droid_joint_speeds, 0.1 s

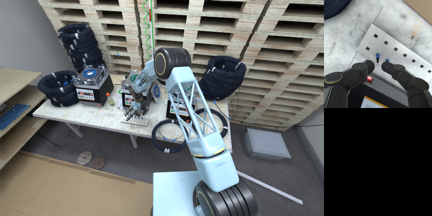R joints -17 58 17 87 -23 38 -62, 715 355 96, -1 0 -100, -30 96 0, 12, tips 0 -19 176, 30 124 157, 0 17 178, -30 125 157. Torso joints 586. Base. Head -2 50. Camera 18 201 989, 65 -2 -76, -4 -100 0

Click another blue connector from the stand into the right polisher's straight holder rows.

[0.00, 0.03, -0.01, -0.01, -0.01, -0.02, 0.00, 0.92, 0.000, 0.000, 0.000, 0.000, 0.000, 0.000, 0.000, 0.000, 0.000, 0.000, 0.000, 0.000, -0.001, 0.000, 0.000, 0.00, 0.00, 0.00]
